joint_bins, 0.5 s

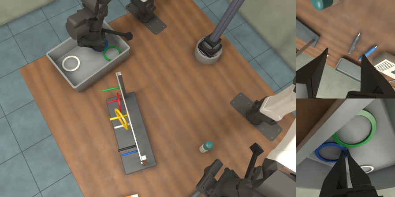R joints 3 -7 135 37 100 33, 309 -294 17, 27 -17 -95, 53 85 0, 7. L joints -15 3 101 63 71 -11, 359 329 128, 29 -26 -92, 1 96 -27, 75. Camera 518 208 845, -24 -25 -94, -74 67 1

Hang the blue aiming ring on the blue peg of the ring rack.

124 124 116 146 115 123 0 128 128 128 128 128 128 255
